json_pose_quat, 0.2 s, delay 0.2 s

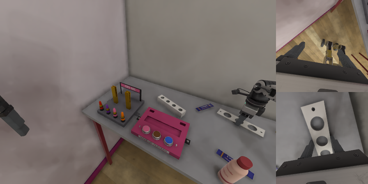R 450 -589 15, 0 0 -100, 56 -83 0, 54. L 320 310 253, 0 0 -100, 8 -100 0, 110. Base. Camera 126 -10 494, 79 -9 -60, -12 -99 0
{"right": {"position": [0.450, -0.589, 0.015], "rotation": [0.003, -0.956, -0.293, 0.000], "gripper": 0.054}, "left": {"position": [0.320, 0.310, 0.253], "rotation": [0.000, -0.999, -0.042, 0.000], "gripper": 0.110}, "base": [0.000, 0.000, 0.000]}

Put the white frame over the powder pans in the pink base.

{"right": {"position": [0.447, -0.544, 0.059], "rotation": [0.001, -0.951, -0.310, 0.000], "gripper": 0.044}, "left": {"rotation": [0.000, -0.999, -0.041, 0.000]}}
